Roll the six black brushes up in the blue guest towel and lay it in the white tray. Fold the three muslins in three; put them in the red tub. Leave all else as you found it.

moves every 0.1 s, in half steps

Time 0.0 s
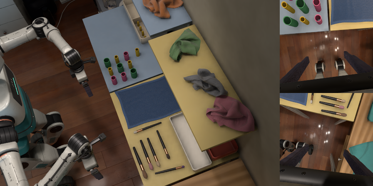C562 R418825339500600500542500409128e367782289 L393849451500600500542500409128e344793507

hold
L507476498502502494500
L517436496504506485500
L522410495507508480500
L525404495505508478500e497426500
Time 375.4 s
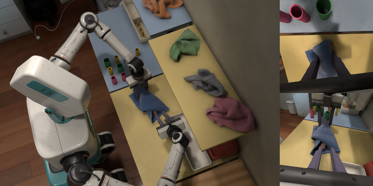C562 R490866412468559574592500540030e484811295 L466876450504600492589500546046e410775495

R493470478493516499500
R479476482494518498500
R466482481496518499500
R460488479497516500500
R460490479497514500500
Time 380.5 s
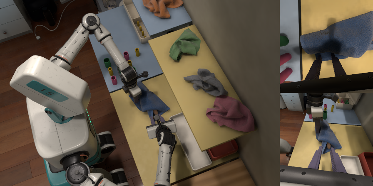C562 R485850402482570569597501525030e483791283 L455878442500600500553500415034e412776494

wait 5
L500504500500500500495
hold
L500504500500500500494
hold
L500504500500500500497
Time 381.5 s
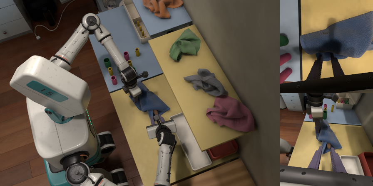C562 R485850402482570569597501525030e483791283 L455878442500600500553500415028e412776494

hold
L498504499500500500495
L500504497
hold
hold
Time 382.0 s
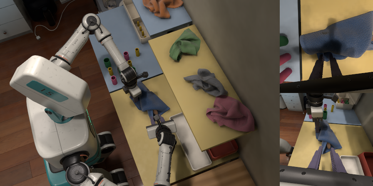C562 R485850402482570569597501525030e483791283 L455878442501600500553500415021e413776494

L500504500499500502495
L501504498
hold
hold
L500504500500500500496
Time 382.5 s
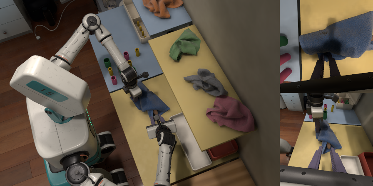C562 R485850402482570569597501525030e483791283 L455878442500600500553500415016e413776494

hold
L498504499500500500497
L500504497
hold
hold
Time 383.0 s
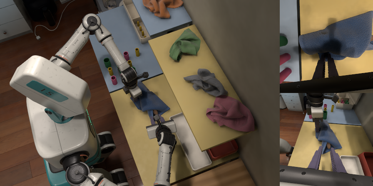C562 R485850402482570569597501525030e483791283 L455878442500600500553500415009e413776494

L500504500500500500497
L501504498
hold
hold
L501504498
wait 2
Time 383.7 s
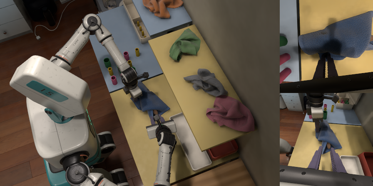C562 R485850402482570569597501525030e483791283 L455878441500600500553500415008e413776493

hold
hold
hold
hold
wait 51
L498500499
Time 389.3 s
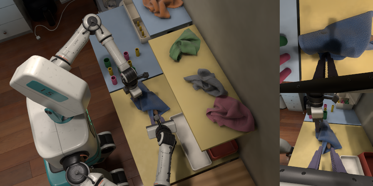C562 R485850402482570569597501525030e483791283 L455878441500600500553500415008e413776493

L494478500500500497500e490482502
L490454502501502496500
L492440506502502494500
L496438507504504495500
L504438508505504494500
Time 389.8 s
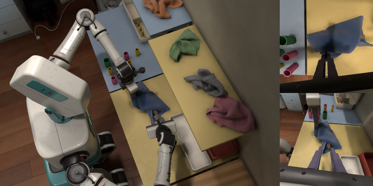C562 R485850402482570569597501525030e483791283 L454864443505600503551500414008e408769495

L508438509505502494500
L511440512505502494500
L517442514504504493500e480470499
L521444515505504491500
L524444518505504491500
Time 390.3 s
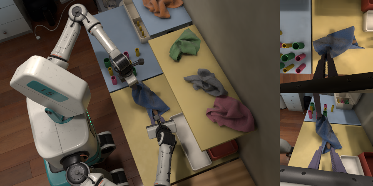C562 R485850402482570569597501525030e483791283 L458848446513599507549500413008e402761496

L532448522506504490500
L537454524508504488500
L543460526508504488500
L548464527506504487500
L553474530506504487500
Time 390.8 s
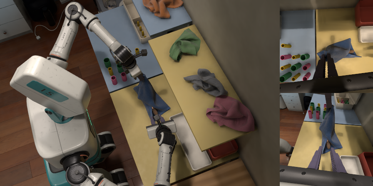C562 R485850402482570569597501525030e483791283 L470836453524596512545500411008e399758496

L555484531507504485500e504494495
L556500529509504484500
L556512529510502482500
L553524530508502481500
L550530527508502481500
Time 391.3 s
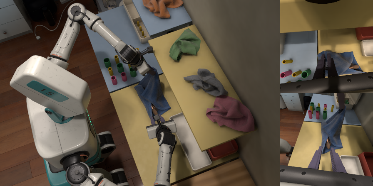C562 R485850402482570569597501525030e483791283 L485839461539590518543500410008e402760495

L549534526507502482500
L547536522509502484500
L546540520507502485500
L543542518506502487500e518520497
L537546518503502490500
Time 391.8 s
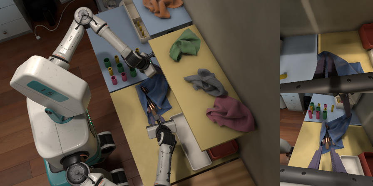C562 R485850402482571569597501525030e483791283 L497850467550583523541500409008e407766495

L534548516504500493500
L531552513504500493500
L529552512504500493500
L527552512502500494500
L524554512502500494500
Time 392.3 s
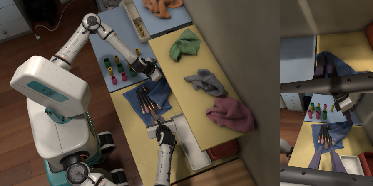C562 R485850402482570569597501525030e483791283 L505864471555579526542501409008e413775493

L522556508
L519554506
L512534505
hold
hold
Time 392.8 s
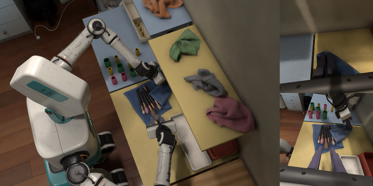C562 R485850402482570569597501525030e483791283 L508873472556579526541500409008e417782491

hold
hold
hold
hold
hold
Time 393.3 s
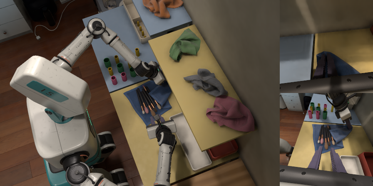C562 R485850402482570569597501525030e483791283 L508873472556579526541500409008e417782491

hold
hold
L502502501500500500508
L503504503500500500517
L504504501
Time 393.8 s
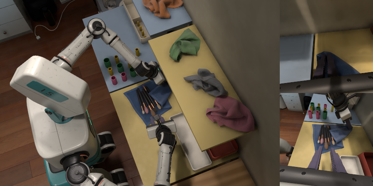C562 R485850402482570569597501525030e483791283 L509873472556579526541500409008e417782491

L506504502500500500526
L506504502
L502498501497500500500
L482468500493500502500
L460438498489500501500e453456528
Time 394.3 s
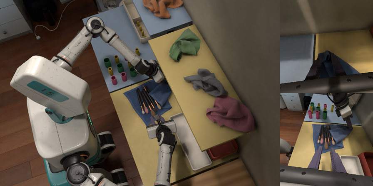C562 R485850402482570569597501525030e483791283 L507869473555580523542498409034e416780492

L446434499486498504500
L439446501484496507500
L436454501482496509500
L432458503485496508500
L428464502487494510500
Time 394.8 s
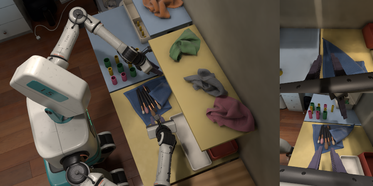C562 R485850402482570569597501525030e483791283 L491856473551585514544488411034e398772501

L426468500487494510500
L423474498482496511500
L422478496481496513500e427500514
L420482495480496514500
L417486493479496516500
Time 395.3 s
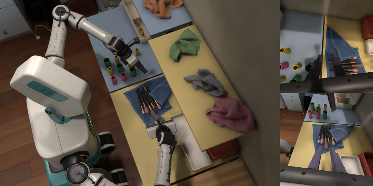C562 R485850402482570569597501525030e483791283 L470849472542591502550479416034e377772505

L417490490479496516500
L423494489480498514500
L453498494487498510500
L483500499495500506500
hold
